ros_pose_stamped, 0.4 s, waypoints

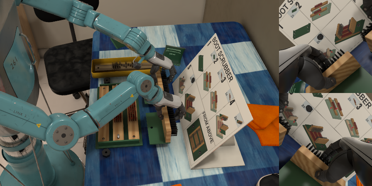R 630 -98 838, 0 0 -100, 100 1 0, 37, tips 15 21 124, 24 72 126, 7 72 125. L 630 97 836, 0 0 -100, -100 1 0, 37, tips 15 -20 124, 24 -72 125, 6 -72 125. Base. Camera 488 -765 1677, 4 69 -73, 100 -7 -2
right_pose: {position: {x: 0.6303, y: -0.0976, z: 0.8379}, orientation: {x: 0.702, y: 0.712, z: -0.002, w: 0.001}}
right_gripper: {position: 0.0365}
right_thumb: {thumb_x: 0.0151, thumb_y: 0.0205, thumb_z: 0.1244}
right_index: {index_x: 0.0236, index_y: 0.0720, index_z: 0.1257}
right_middle: {middle_x: 0.0067, middle_y: 0.0721, middle_z: 0.1253}
left_pose: {position: {x: 0.6298, y: 0.0968, z: 0.8364}, orientation: {x: 0.704, y: -0.710, z: 0.000, w: 0.000}}
left_gripper: {position: 0.0366}
left_thumb: {thumb_x: 0.0153, thumb_y: -0.0205, thumb_z: 0.1243}
left_index: {index_x: 0.0237, index_y: -0.0721, index_z: 0.1252}
left_middle: {middle_x: 0.0059, middle_y: -0.0720, middle_z: 0.1249}
base: {forward: 0.0000, left: 0.0000, turn_left: 0.000}

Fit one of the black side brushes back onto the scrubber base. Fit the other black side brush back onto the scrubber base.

right_pose: {position: {x: 0.5927, y: -0.0986, z: 0.8827}, orientation: {x: 0.584, y: 0.812, z: 0.004, w: 0.000}}
right_gripper: {position: 0.0222}
right_thumb: {thumb_x: 0.0162, thumb_y: 0.0366, thumb_z: 0.1212}
right_index: {index_x: 0.0227, index_y: 0.0636, index_z: 0.1243}
right_middle: {middle_x: 0.0057, middle_y: 0.0659, middle_z: 0.1234}
left_pose: {position: {x: 0.5927, y: 0.0978, z: 0.8819}, orientation: {x: 0.583, y: -0.813, z: 0.004, w: -0.004}}
left_gripper: {position: 0.0221}
left_thumb: {thumb_x: 0.0163, thumb_y: -0.0359, thumb_z: 0.1213}
left_index: {index_x: 0.0228, index_y: -0.0640, index_z: 0.1235}
left_middle: {middle_x: 0.0064, middle_y: -0.0653, middle_z: 0.1226}
base: {forward: -0.0006, left: 0.0001, turn_left: 0.000}
